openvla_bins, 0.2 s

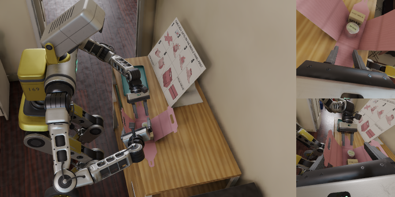R -52 122 1463, -2 -46 89, 91 -37 -17, 110. L -33 83 1641, 19 97 16, -93 23 -28, 45. Base. Camera 1316, 6 -65 -76

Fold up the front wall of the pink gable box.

157 121 127 122 112 142 255 128 128 128 128 128 128 103 128 128 128
